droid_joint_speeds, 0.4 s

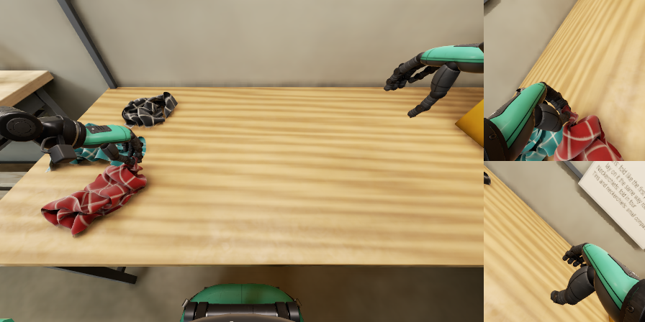R joints 99 91 -76 116 83 -57 18, 509 -364 1058, 19 3 -98, 97 17 19, 70, tips 15 4 124, 21 89 125, 4 89 125, -13 90 122, -27 89 109. L joints 107 89 -109 118 94 -42 -13, 462 301 895, 4 -2 -100, -79 62 -4, 0, tips 15 -43 122, 21 -54 125, 5 -53 124, -13 -50 121, -28 -52 109. Torso joints 227. Base. Head 0 42. Camera 145 0 1272, 64 0 -77, 0 -100 0

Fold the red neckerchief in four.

[0.00, 0.00, 0.00, 0.00, 0.00, 0.00, 0.00, 0.27, 0.000, 0.000, 0.000, 0.000, 0.000, 0.000, 0.000, 0.000, 0.000, 0.000, 0.000, 0.000, 0.000, 0.000, 0.000, 0.10, 0.08, 0.22, 0.14, 0.01, -0.13, 0.21, 1.00, 0.000, 0.000, 0.000, 0.000, 0.000, 0.000, 0.000, 0.000, 0.000, 0.000, 0.000, 0.000, 0.000, 0.000, 0.000, 0.000, 0.000, 0.000, 0.000, 0.00, 0.00]
